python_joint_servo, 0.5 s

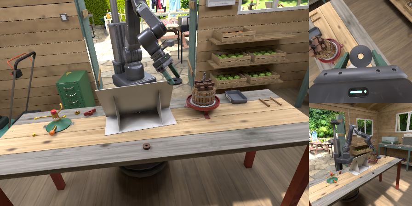R joints 8 31 80 34 46 118, 638 -47 314, 48 34 -81, 57 -82 0, 72. Torso joints 511. Base. Camera 1309 -538 663, -76 42 -50, 52 85 -7
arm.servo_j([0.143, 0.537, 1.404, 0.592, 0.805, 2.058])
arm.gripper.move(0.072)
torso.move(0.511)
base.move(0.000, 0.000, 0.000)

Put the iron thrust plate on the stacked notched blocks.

arm.servo_j([-0.137, 0.476, 1.481, 0.555, 0.738, 2.165])
arm.gripper.move(0.062)
